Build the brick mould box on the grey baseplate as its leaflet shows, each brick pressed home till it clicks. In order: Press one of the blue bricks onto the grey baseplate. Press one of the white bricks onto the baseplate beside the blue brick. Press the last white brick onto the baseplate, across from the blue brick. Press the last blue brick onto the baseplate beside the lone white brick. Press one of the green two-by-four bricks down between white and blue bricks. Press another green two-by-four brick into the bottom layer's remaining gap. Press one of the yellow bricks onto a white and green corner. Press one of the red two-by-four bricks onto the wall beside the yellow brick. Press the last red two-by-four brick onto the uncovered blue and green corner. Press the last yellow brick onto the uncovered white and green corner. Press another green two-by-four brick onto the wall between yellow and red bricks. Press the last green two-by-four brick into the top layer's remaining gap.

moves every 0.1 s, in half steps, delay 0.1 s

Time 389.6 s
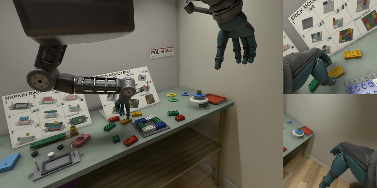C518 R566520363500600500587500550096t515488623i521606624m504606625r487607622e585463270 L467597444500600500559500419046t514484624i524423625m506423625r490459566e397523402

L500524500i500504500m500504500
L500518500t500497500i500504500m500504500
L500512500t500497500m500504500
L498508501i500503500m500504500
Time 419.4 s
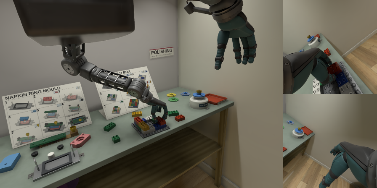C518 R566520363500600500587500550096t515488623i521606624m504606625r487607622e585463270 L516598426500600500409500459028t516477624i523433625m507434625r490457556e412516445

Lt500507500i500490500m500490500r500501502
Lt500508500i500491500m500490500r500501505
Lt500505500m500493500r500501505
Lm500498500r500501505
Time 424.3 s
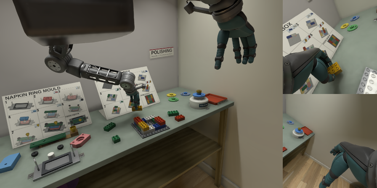C518 R566520364500600500587500550096t515488623i521606624m504606625r487607622e585463270 L484592463500600500488500401027t515474624i523432625m506433625r490460561e397508440

L531480471500538500500
L534484471500538500500t500484496r500499498e508480529
L533488470500538500500e511482529
L534492471500538500500
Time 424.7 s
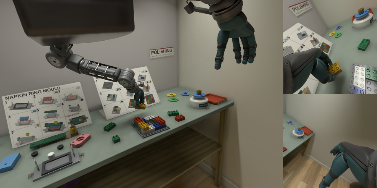C518 R566520363500600500587500550096t515488623i521606624m504606625r487607622e585463270 L491587457500600500461500408027t515474624i523432625m506433625r490459558e397504445

L534494469499538498500r500499499
L534496469499538498500
L534496469500540500500
L534498469500540500500r500499499
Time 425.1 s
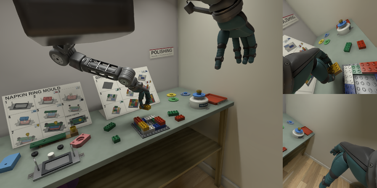C518 R566520363500600500587500550096t515488623i521606624m504606625r487607622e585463270 L498586451500600500438500422027t515474624i523433625m506433625r490458556e399502449

L534500469500538500500
L533504470500536500500
L534506471498536501500
L525514477497530500500
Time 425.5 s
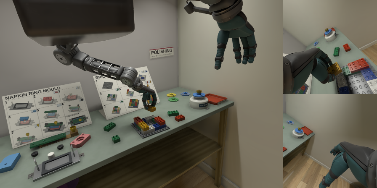C518 R566520363500600500587500550096t515488623i521606624m504606625r487607622e585463270 L505586444500600501418500442027t515474624i523433625m506433625r490457556e403502452

L517520486499522498500
L507516493500512500500
L503506498
hold
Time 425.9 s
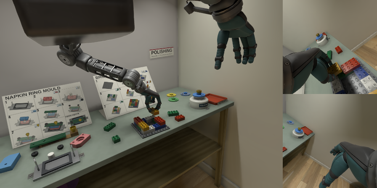C518 R566520363500600500587500550096t515488623i521606624m504606625r487607622e585463270 L509589441500600500410500457027t515474624i523433625m506433625r490457556e406504453

hold
L496502501500502500500
L494504502500504500500
L494508502
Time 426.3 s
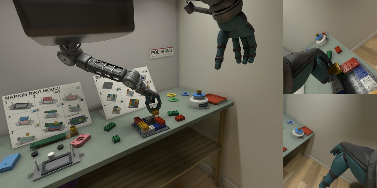C518 R566520363500600500587500550096t515488623i521606624m504606625r487607622e585463270 L509589441500600500409500458027t515474624i523433625m506433625r490457556e406503453

L497510502
L500516500
L502520499
L500520497
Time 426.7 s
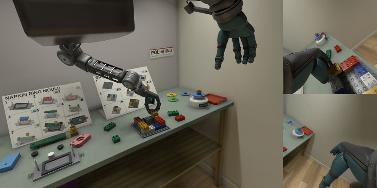C518 R566520363500600500587500550096t515488623i521606624m504606625r487607622e585463270 L508592441500600500409500459027t515474624i523433625m506433625r490457556e406504453

L500518497
L500514500
L500510500
hold
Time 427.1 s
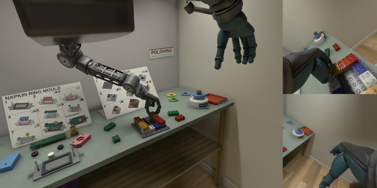C518 R566520363500600500587500550096t515488623i521606624m504606625r487607622e585463270 L508596441500600500409500459027t515474624i523433625m506433625r490457556e406506451

L499504498
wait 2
L500500497t501480494i500508498m499510496
L502496499t502471490i499513496m499515494
Lt503470489i499514496
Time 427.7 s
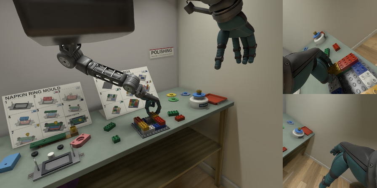C518 R566520364500600500587500550096t515488623i521606624m504606625r487607622e585463270 L508596441500600500409500459027t514474624i523433625m506433625r490457556e406506451

L502500499t503469489m500516494
L499508498i498514496
L496516498
L492524499
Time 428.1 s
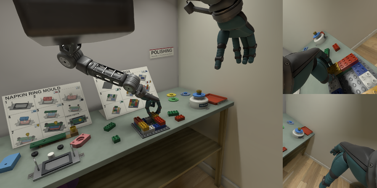C518 R566520363500600500587500550096t515488623i521606624m504606625r487607622e585463270 L508596440500600500409500459026t514474624i524433625m507433625r490457556e406507451

L488534496e501510492
L488534496e503510493
Lt504469488i498514496e501508494
hold
